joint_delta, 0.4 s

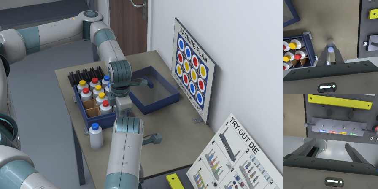R joints 113 66 -106 136 100 -87 69, 417 -316 215, 0 0 -100, 0 -100 0, 128. L joints 84 27 -89 118 -96 91 -87, 498 67 117, 0 0 -100, 5 -100 0, 25. Torso joints 763. Base. Camera 210 -1056 1228, 24 73 -64, 95 -30 1

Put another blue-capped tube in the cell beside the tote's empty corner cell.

R503499490501495506500500 L580500551500604545504496 T504 B500500500
